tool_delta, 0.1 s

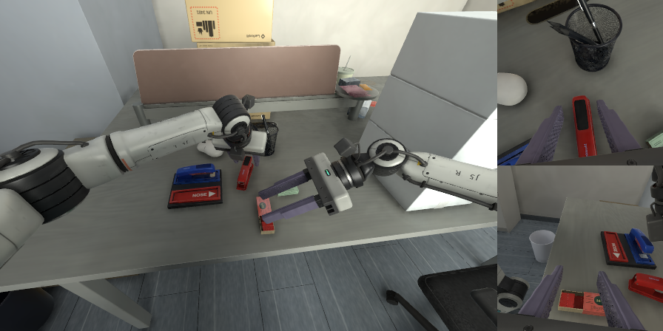R 42 372 282, -86 50 -6, -7 0 100, 56. L -6 403 482, 11 86 50, 98 0 -21, 56. Base. Head -5 41. Camera 448, 0 66 75, 100 0 0

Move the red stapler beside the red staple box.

R500500500 L500500500500500500468 B500500500
